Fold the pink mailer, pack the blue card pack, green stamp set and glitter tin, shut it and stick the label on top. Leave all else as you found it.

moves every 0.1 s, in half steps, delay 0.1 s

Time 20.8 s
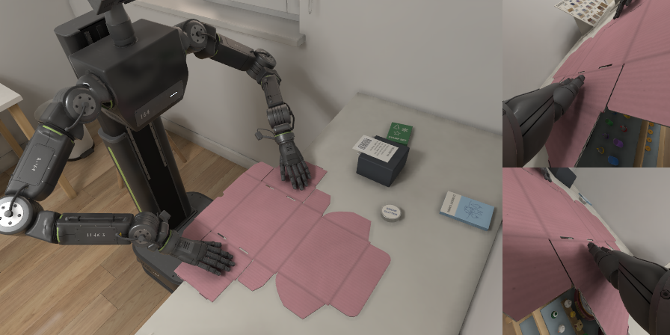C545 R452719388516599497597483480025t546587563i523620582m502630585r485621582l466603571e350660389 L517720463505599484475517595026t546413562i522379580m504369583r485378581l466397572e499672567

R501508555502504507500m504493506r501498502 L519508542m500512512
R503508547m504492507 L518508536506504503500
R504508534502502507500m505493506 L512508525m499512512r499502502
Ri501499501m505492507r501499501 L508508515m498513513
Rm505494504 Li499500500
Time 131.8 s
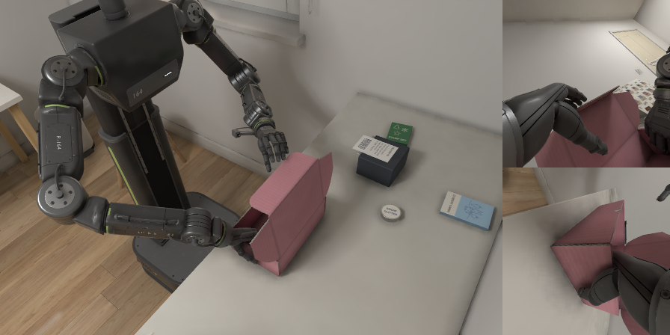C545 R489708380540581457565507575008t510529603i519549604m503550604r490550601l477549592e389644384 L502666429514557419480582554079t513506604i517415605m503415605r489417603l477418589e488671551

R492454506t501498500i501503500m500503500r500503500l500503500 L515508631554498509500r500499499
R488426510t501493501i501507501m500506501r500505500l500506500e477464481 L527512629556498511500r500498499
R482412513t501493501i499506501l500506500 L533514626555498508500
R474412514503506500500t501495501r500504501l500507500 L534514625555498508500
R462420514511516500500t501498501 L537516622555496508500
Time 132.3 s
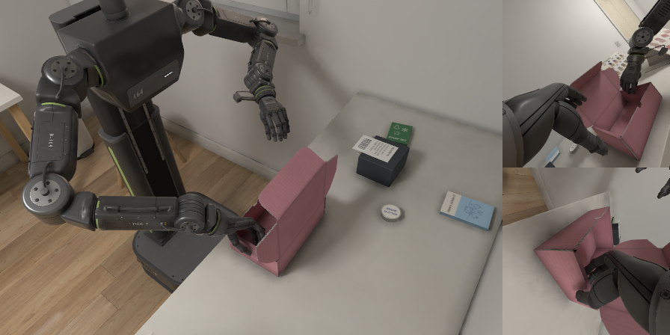C545 R486693382540581457566507575021t512522604i519557605m503556605r490556601l477557592e383637380 L507669458511585448475553581079t513506604i517415605m503415605r489415602l477418589e503641575

R450430516523528499500t501494501i499505501m501506501r500506501l500508500 L535514618554496509500
R436442516533540500500i499506500r500506500 L534512611551496509500
R427454517538548500500i499505500m500505500 L524508585540498507500
R421462517541552500500t500492500i500508500m500508500r500508500l500507500 L513506550526500505500
R419466517541554500500t500496500i500503501m500503500r500503500l500503500 L505502521511500502500
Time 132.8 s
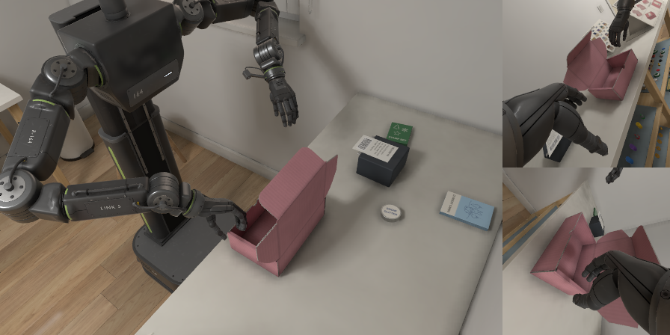C545 R472681386529589466585492552035t512516605i518564605m503563605r490564602l477566592e368632380 L513672480507597478471522593079t513506604i517415605m503415605r489415602l477418589e502622585

R417466519541554500500t500492500i500507500m500507500r500507500l500507500
R417468519541552500500t500489500i500510500m500510500r500510500l500510498 L499500501
R417468519541552500500t500485500i500515500m500515500r500515500l500513496
R416468517541552500500t500485500i500512500m500515500r500514500l500512496
R416466517541554500500i500509500
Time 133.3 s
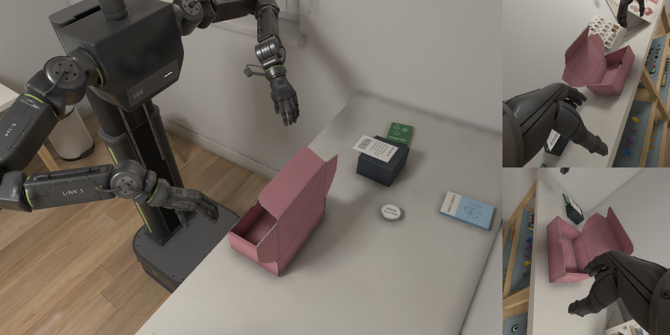C545 R454674390519597486598482509069t512498605i518580606m503580606r490581603l477581589e350623383 L514672480506598480471521593079t513506604i517415605m503415605r489415602l477418589e502622585

R433472514534544502500
R459484509521526501500
hold
hold
hold
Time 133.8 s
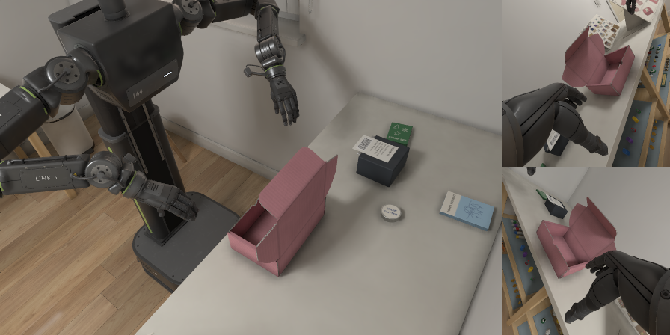C545 R445670392517598497598482487078t512494604i518585606m503585605r490584602l477585588e342616386 L514672480506598480471521593079t513506604i517415605m503415605r489415602l477418589e502622585

hold
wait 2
R496500502 L499498504
hold
L499498504
R497500500
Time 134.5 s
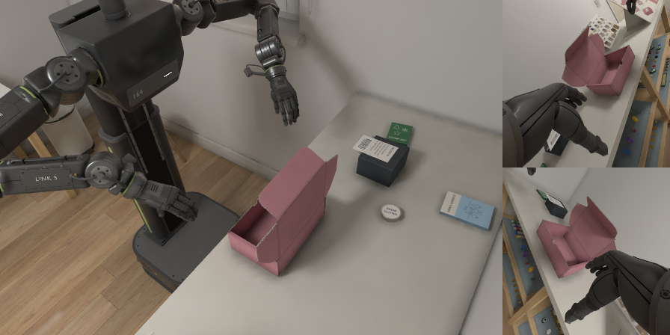C545 R444670392517598497598483487078t512494604i518585606m503585605r490584602l477585588e341616386 L514672481506598480471521593079t513506604i517415605m503415605r489415602l477418589e502621585

hold
hold
hold
B500500504
B501500513
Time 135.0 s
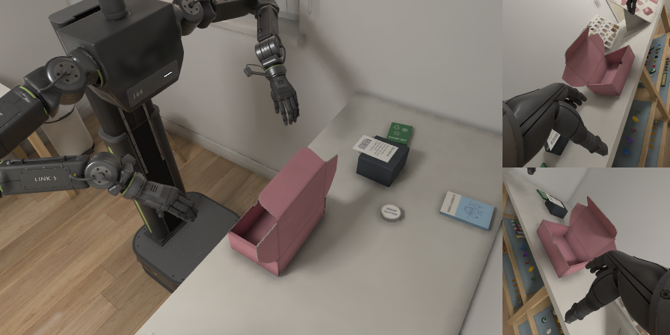C545 R445670392517598497598483487078t512494604i518585606m503585605r490584602l477585588e342616386 L514672481506598480471521593079t513506604i517415605m503415605r489415602l477418589e501621586

B502500524
B502500533
B503500542
B504500551
B504500559
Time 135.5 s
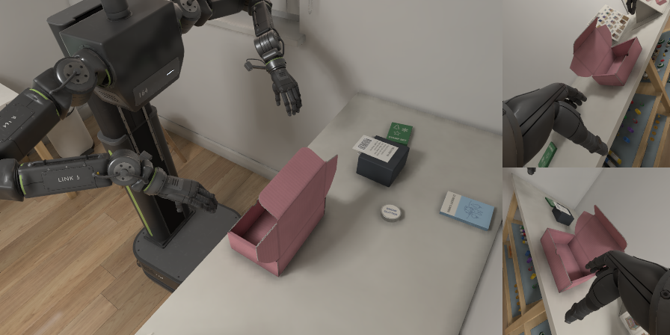C545 R460670399518598500598482500078t512494604i518585606m503585605r490584602l477585588e359616378 L517671496509598481459521589079t513506604i517415605m503415605r489415602l477418589e491621598

B504500566
B505500571
B506500576
L498500501 B506500579
B505500581
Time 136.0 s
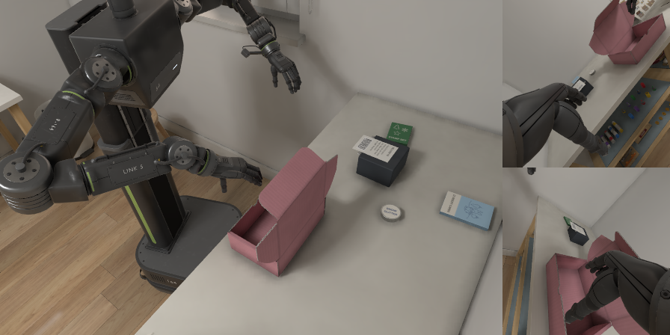C545 R489671417517598504595483527078t512494604i518585606m503585605r490584602l477585588e396616371 L517672526513598484437521574079t513506604i517415605m503415605r489415602l477418589e465621618

B505500581
B506500581
B506499579
B505499576
B505500572
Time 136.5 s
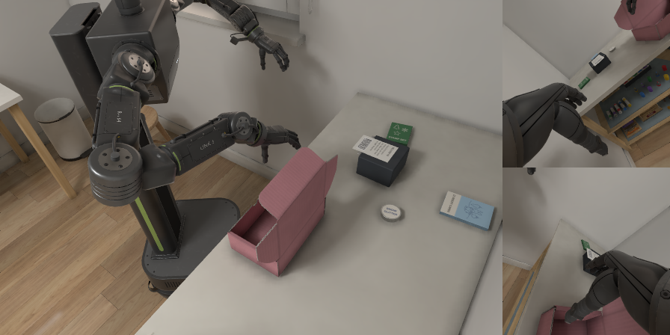C545 R513671446515598509583483553078t512494604i518585606m503585605r490584602l477585588e438616375 L508672559517598489417521553079t513506604i517415605m503415605r489415602l477418589e431621630

B505500566
B504500559
B503500551
B503500543
B503500534
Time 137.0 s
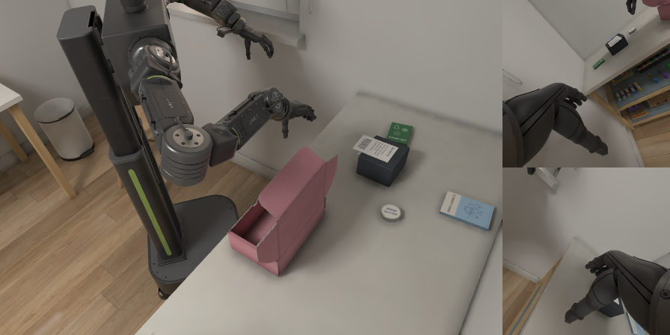C545 R524670470513598512570483569078t512494604i518585606m503585605r490584602l477585588e466616385 L496672579519598493408521534079t513506604i517415605m503415605r489415602l477418589e406621634

B502500524
B501500513
B501499506
B503495510
B506490522
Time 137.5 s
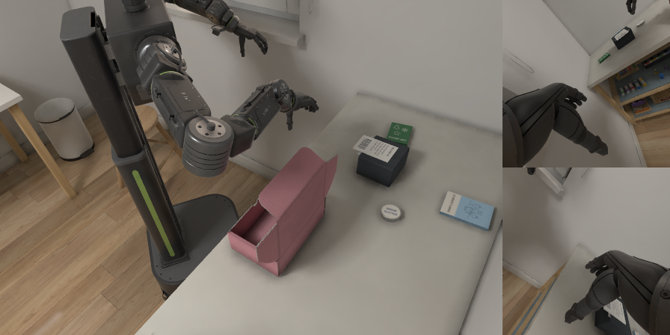C545 R527670477512598513566483573078t512494604i518585606m503585605r490584602l477585588e474616388 L492672584520598494407521529079t513506604i517415605m503415605r489415602l477418589e400621633

B510484537
B514478549
B517473559
B519470566
B521468572
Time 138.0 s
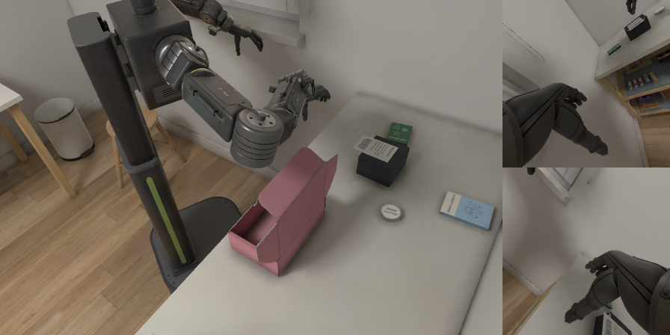C545 R541670491509598515551483584078t512494604i518585606m503585605r490584602l477585588e505616394 L487672590521598498403521511079t513506604i517415605m503415605r489415602l477418589e387621620

B523466576
B523466577
B522467574
B521469569
B519472562
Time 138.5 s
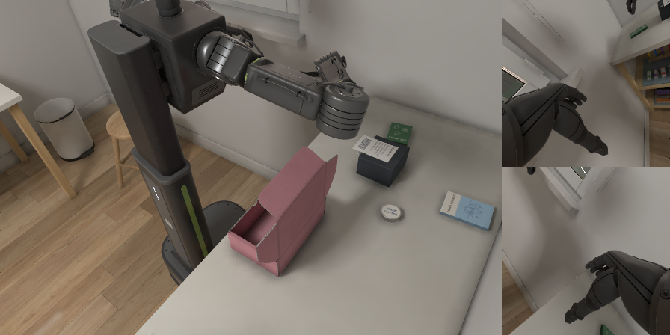C545 R557671515505598517526483595078t512494604i518585606m503585605r490584602l477585588e549616413 L478672596520598503403521484079t513506604i517415605m503415605r489415602l477418589e373621598

B515477553
B512482542
B508487530
B504492516
hold
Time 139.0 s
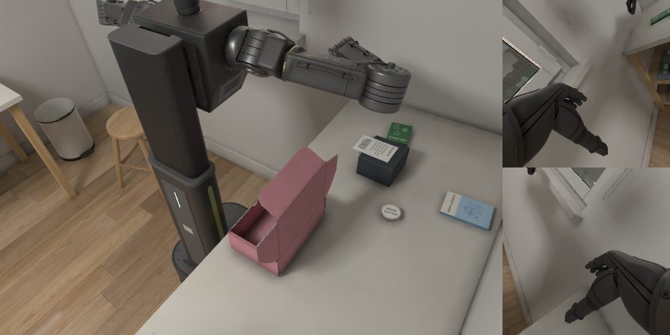C545 R562671530502598517512483598078t512494604i518585606m503585605r490584602l477585588e568616427 L473672598520598506407521470079t513506604i517415605m503415605r489415602l477418589e368621586

hold
hold
hold
hold
hold
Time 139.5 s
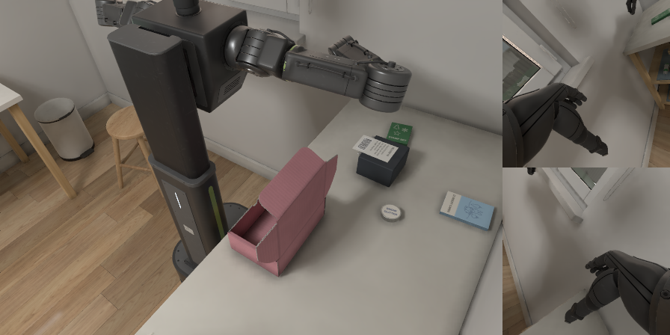C545 R561671530502598517512483598078t512494604i518585606m503585605r490584602l477585588e568616426 L472672598520598506407521471079t513506604i517415605m503415605r489415602l477418589e368621586

hold
hold
hold
R511504497500504500500
R541516492503510500500
R584534478504522498500
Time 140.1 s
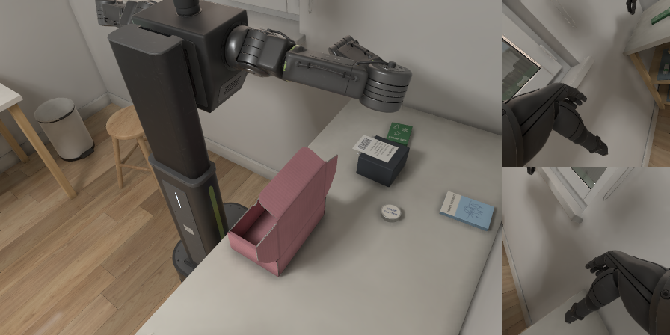C545 R563671529503598517514482598078t512494604i518585606m503585605r490584602l477585588e568616426 L472672598520598506407521471079t513506604i517415605m503415605r489415602l477418589e368621586

R633552455506532497500
R676568418505540494500
R705576369505544489500
R718576312499544483500
R712564257492538479500
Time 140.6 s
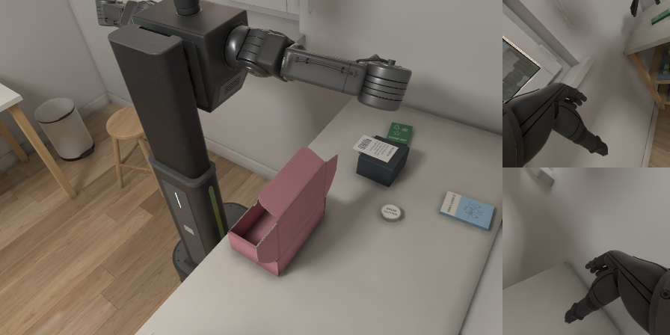C545 R602686509513597519541477588078t512494604i518585606m503585605r490585602l477585588e565610420 L472672598520598506407521471079t513506604i517415605m503415605r489415602l477418589e368621586

R685544213482530481500
R647516186477524484500e468458464
R603488180471518490500e471458470
R564464198467514497500e472462474
R529450236468510502500e475464480
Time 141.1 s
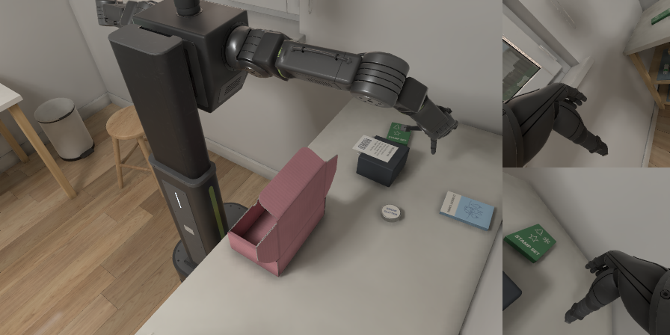C545 R633691449525597503553484584078t512494604i518585606m503585605r490585602l477585588e558601413 L473672598520598506407521471079t513506604i517415605m503415605r489415602l477418589e368621586

R506448289470508505500e480472484
R495456353479506505500
R493472417486504503500
hold
hold
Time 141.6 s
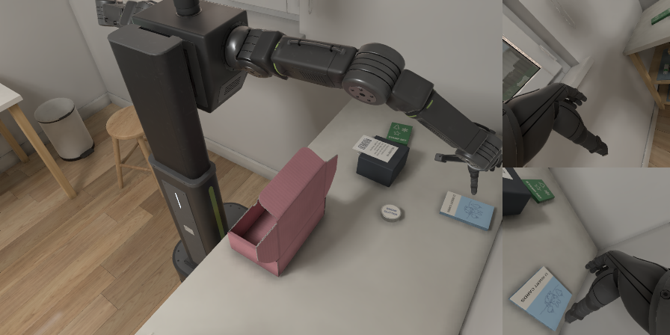C545 R634682412521597486557499582078t512494604i518585606m503585605r490585602l477585588e555597411 L472672598520598506407521471079t513506604i517415605m503415605r489415602l477418589e368621586

R499498499
hold
hold
R497522500t500494498i500506498m500507499r500507499l499505497
R497546500t500496499i500503499m500504500r500504500l499503499
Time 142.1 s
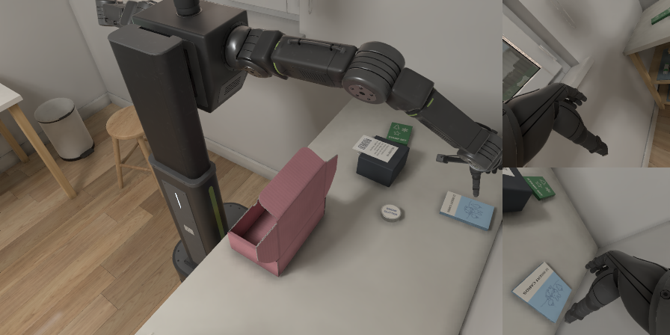C545 R634683411521597485557500582081t512493604i518586605m503586605r490586602l477586587e555597411 L472672598520598506407521471079t513506604i517415605m503415605r489415602l477418589e368621586

R497564500t500492497i500508497m500508498r500509497l500506496
R497566500t500489495i500511494m500510495r500509495l500508494
R497544500t500488493i500511493m500511493r500512493l501508494
R497520500t500492495i500509494m500508494
Rr500505497l500504497
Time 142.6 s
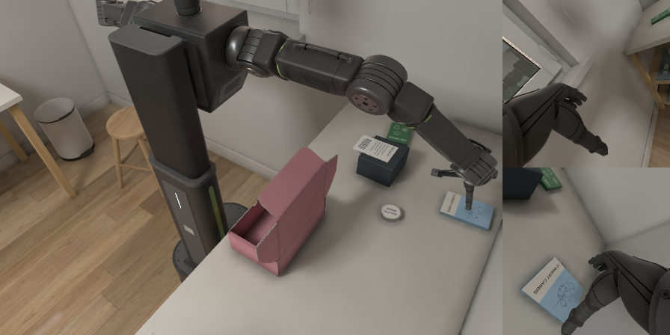C545 R634694411521597485557500582081t512478597i518599599m503600599r490601596l477595580e559605413 L473672598520598506407521471079t513506604i517415605m503415605r489415602l477418589e368621586

Rt498499499i500503498m500502499l499504497
Rt500499499
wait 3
R497496500
hold
hold
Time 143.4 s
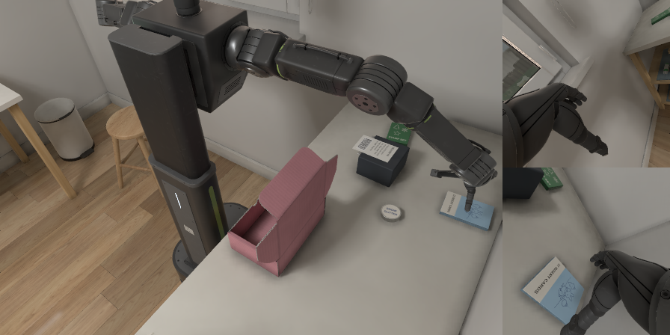C545 R634694411521597485557500582081t512477596i518602597m503602598r489602595l477598578e558605413 L472672598520598506407521471079t513506604i517415605m503415605r489415602l477418589e368621586

R497498500
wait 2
R500524500
R500548500
R501566499
R501564499
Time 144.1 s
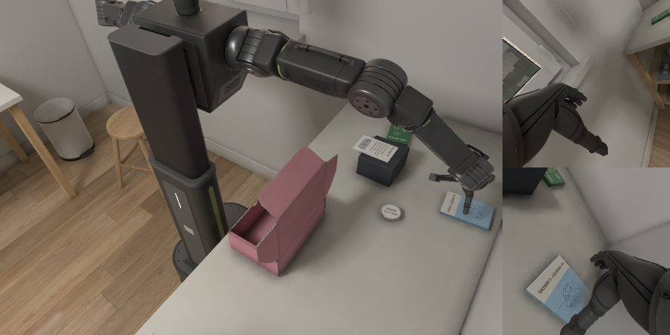C545 R634701411521597485557500582081t512477596i518602597m503602598r489602595l477598578e561611416 L472672598520598506407521471079t513506604i517415605m503415605r489415602l477418589e368621586

R501550499
R500532500
R497520500
R496516499
hold
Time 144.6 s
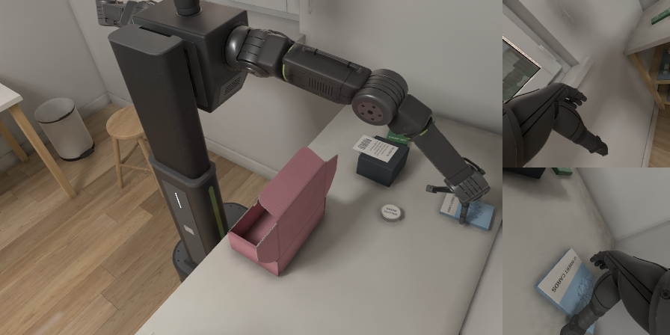C545 R635709411521597485557500582081t512477596i518602597m503602598r489602595l477598578e564618420 L472672598520598506407521471079t513506604i517415605m503415605r489415602l477418589e368621586

R499504499
hold
Rt500502501i500495503m500497502r500497502l500497502
R497498500t500505503i500492505m500495504r500495503l500495504
Rt500506503m500495503r500495503l500495504
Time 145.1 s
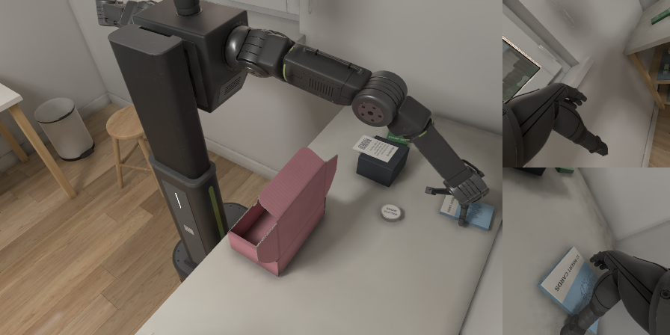C545 R635710411521597485557500582081t512478597i518598599m503600600r490600596l477594581e564619421 L473672598520598506407521471079t513506604i517415605m503415605r489415602l477418589e368621586

Ri500493504m500495503r500495503l499494504
Ri500493503m500494503r500496503l499493504
Rt500501501i500493503m500495503r500496503
Rt500502501i500495502m500495503r500495503l500495503
Rt500503502m500495502r500494502l500495502
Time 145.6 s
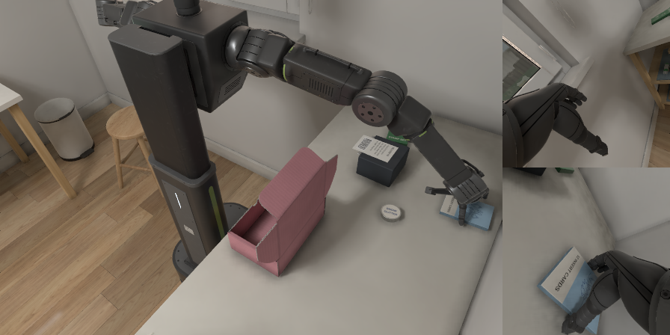C545 R635710411521597485557500582081t512484600i518588604m503592604r490593601l477582589e564619421 L473672598520598506407521471079t513506604i517415605m503415605r489415602l477418589e368621586

Rt500505503i500498501m500495501r500494501l500495502
Rt500505502i500493500m500495500r500495501l500497501
Rt500506502i500494500m500495500r500494500l500495501
Rt500501500i500499500m500495500r500494500l500492501
Ri500503500m500495500l500492501
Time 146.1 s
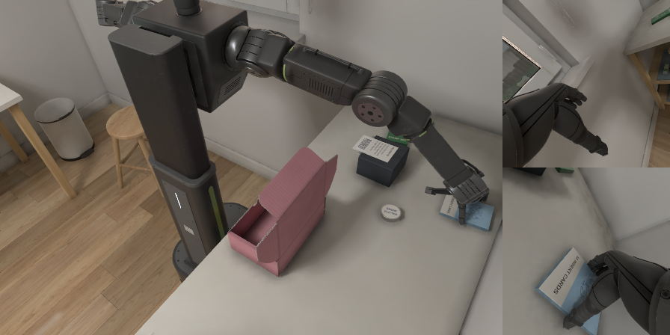C545 R635710411521597485557500582081t512488602i518584605m503584605r490583602l477573591e564619421 L473672598520598506407521471079t513506604i517415605m503415605r489415602l477418589e368621586

Ri500500501m500499500r500494500
Rt500507502i500493501m500499500l500508499
Rt500513503i500489501m500498500
Rt500517504i500489501m500496501r500498500
Ri500491501
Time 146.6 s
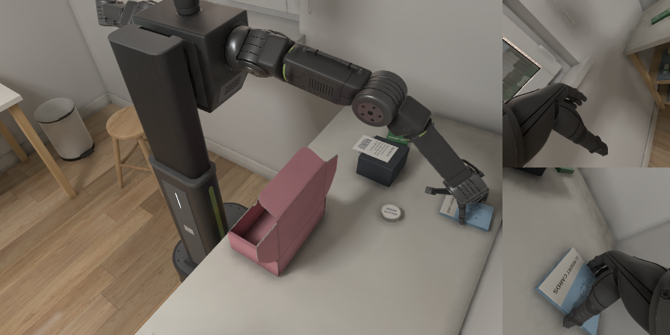C545 R635710411521597485557500582080t513489603i518582605m503583606r490579602l477578591e564619420 L472672598520598506407521471079t513506604i517415605m503415605r489415602l477418589e368621586

Rt500520504i500487500m500492500r500498500l500497501
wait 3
R496466502
R492434503
R490408505
R489402506t500519504i499489501r500497501
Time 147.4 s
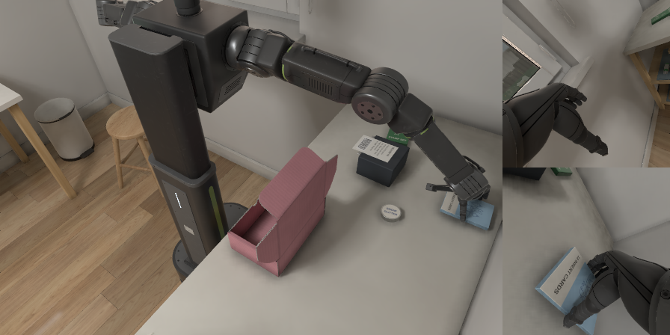C545 R634704412521597485557500582080t512489603i518581605m503582605r490578602l477575592e561610415 L473672598520598506407521471079t513506604i517415605m503415605r489415602l477418589e368621586

R489400506
R490400507
R489402509
R489402509t499519504i500488501r500499500
R487402507
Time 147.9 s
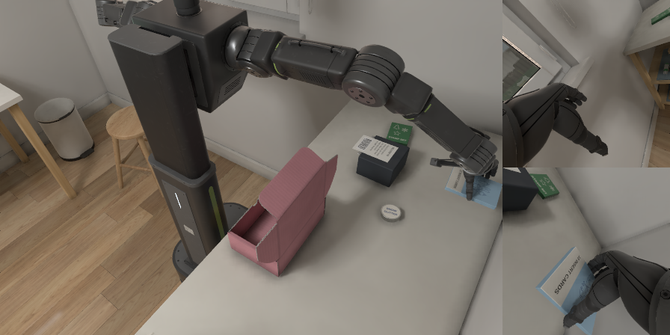C545 R632682413521596485557500582080t512489603i518581605m503582605r489577602l477575592e553593410 L473672598520598506407521471079t513506604i517415605m503415605r489415602l477418589e368621586

R489408506
R492436503
hold
R497492500
hold
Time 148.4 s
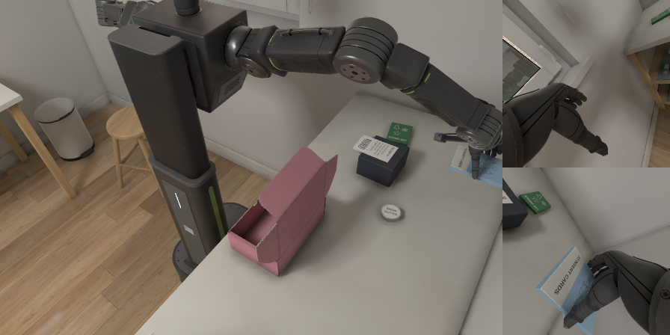C545 R631668414521596485557500582080t512489603i518581605m503582605r489577602l477575592e550584410 L472672598520598506407521471079t513506604i517415605m503415605r489415602l477418589e368621586

hold
R497498500
R497500509
R499508530501498501500
R503522561504496501500
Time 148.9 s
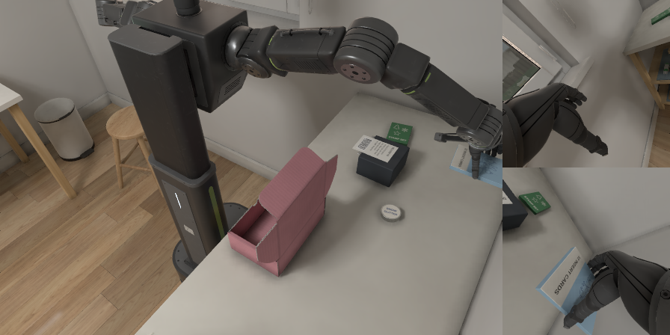C545 R631668415521597485557500582080t512489603i518581605m503582605r489577602l477575592e550584411 L472672598520598506407521471079t513506604i517415605m503415605r489415602l477418589e368621586

R504534595506494503500
R500540623507494501500
R493540645509494503500
R482538659509492503500e537508537
R473534669510492504500e540508543
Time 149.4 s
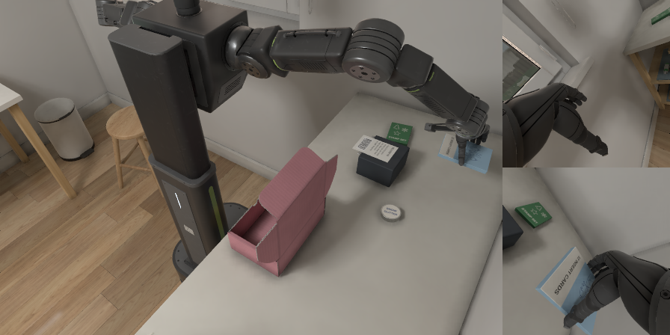C545 R632676440520598490553498585080t512489603i518581605m503582605r489577602l477575592e557587416 L473672598520598506407521471079t513506604i517415605m503415605r489415602l477418589e368621586

R459530675510492504500e538504547
R446522677513492504500t501518504e535502547
R434514669513492504500e531504543
R432508645510492504500
R437502617509494503500e514524511
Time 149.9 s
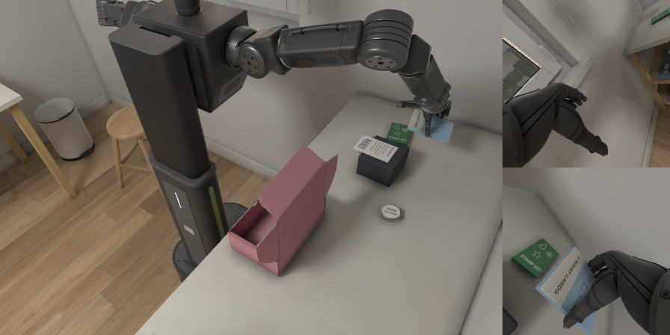C545 R621682478517599499548493587080t513489603i518581605m503582605r489577602l477575592e564588426 L473672598520598506407521471079t513506604i517415605m503415605r489415602l477418589e368621586

R439496597509494503500e504544484
R442494582507492504500e496564466
R443492573506490505500e496574469
R447494562504490504500e495568473
R449492557506492503500e498560484
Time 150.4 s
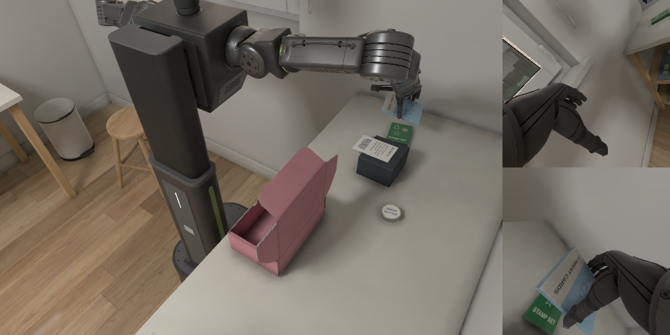C545 R609682499514599504544490589080t513489603i518581605m503582605r489577602l477575592e564600421 L472672598520598506407521471079t513506604i517415605m503415605r489415602l477418589e368621586

R448490555506492503500t499518504i499487501r501500500e501550493
R438486560506490503500e506540503
R416482575506484503500e510538512
R376470594509476505500
R347460598509470508500
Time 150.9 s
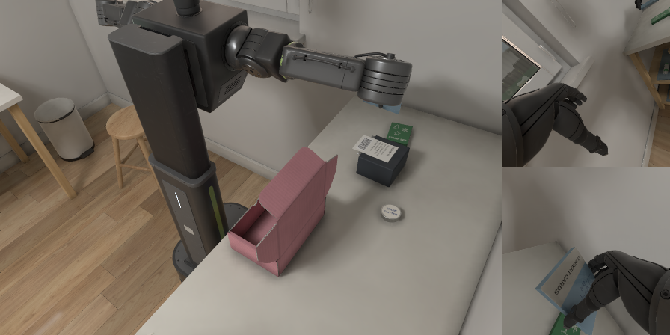C545 R594680513512599509536487592080t512489603i518581605m503582605r490577602l477575592e565610422 L472672598520598506407521471079t513506604i517415605m503415605r489415602l477418589e368621586

R341454584509466508500
R360458558509468508500
R392466536507472507500
R430476516504480504500
R463488507
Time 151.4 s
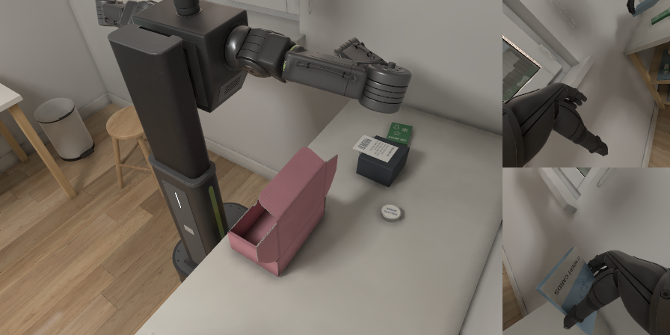C545 R564671529504599517515483597080t512489603i518581605m503582605r490577602l477575592e568616426 L472672598520598506407521471079t513506604i517415605m503415605r489415602l477418589e368621586

R486496500501496501500
hold
hold
hold
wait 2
R500500497
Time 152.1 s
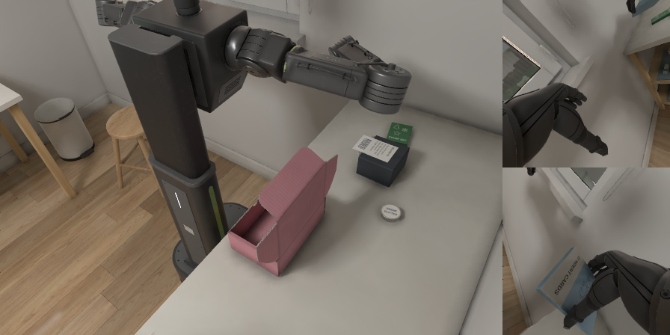C545 R561670529502598517512482598080t512489603i518581605m503582605r490577602l477575592e568617426 L472672598520598506407521471079t513506604i517415605m503415605r489415602l477418589e368621586

hold
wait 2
B500500499
Rt501518504r499500499 B499502493
B497504485
B495507475
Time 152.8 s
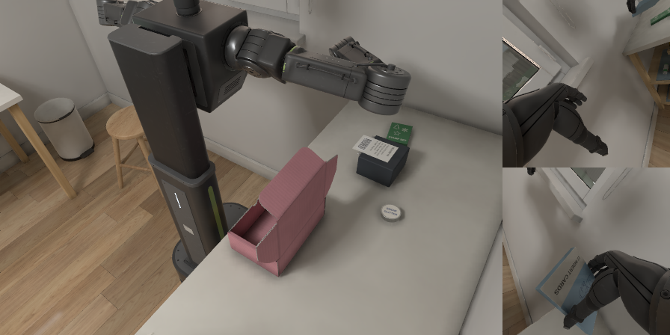C545 R562671527502598517515482597080t512489603i517581605m503582605r489577602l477575592e566616424 L474672598520598506406521473079t513506604i517415605m503415605r489415602l477418589e369621588

Rt500517504r500498500 B493509467
B492511458
B491513450
B490515443
B488517437
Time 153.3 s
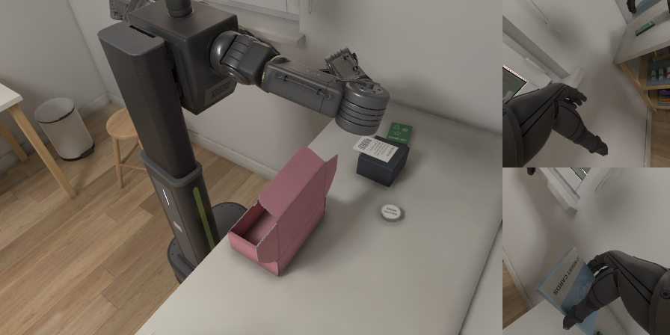C545 R560671508505598517530482594080t512488603i517580605m503581605r489576601l477575592e547616406 L485672593521598502403521488079t513506604i517415605m503415605r489415602l477418589e380621600

B487519431
B487520426
B486521422
B486522419
B485523418
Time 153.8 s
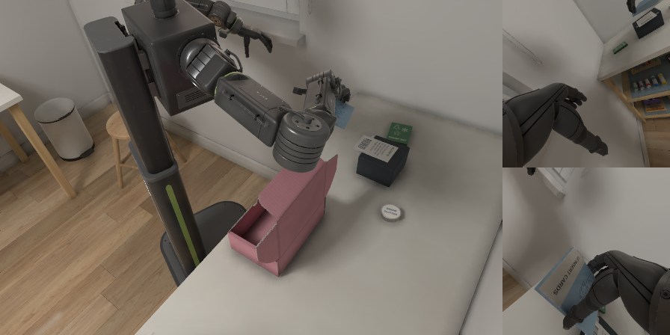C545 R550671479510598515555482582080t512488603i517580605m503581605r489576601l477575592e509616384 L501672580520598497403521515079t513506604i517415605m503415605r489415602l477418589e402621616

B485523417
B485522417
B486522418
B486521421
B487520425
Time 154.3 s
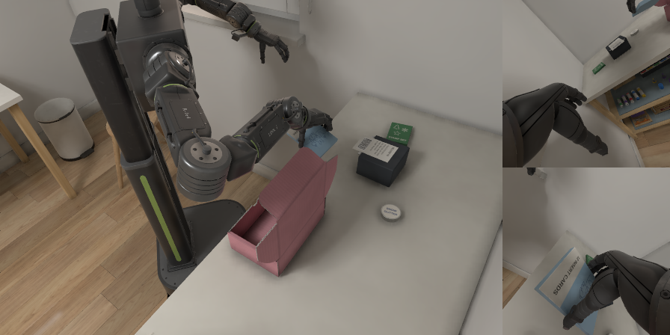C545 R530671451514598511577482561080t512488603i517580605m503581605r489576601l477575592e462617372 L514672562518598491413521544079t513506604i517415605m503415605r489415602l477418589e430621626

B487519429
Rt499518504i500488501m500495500r501498500 B488518434
B489516440
B490514447
B492512454
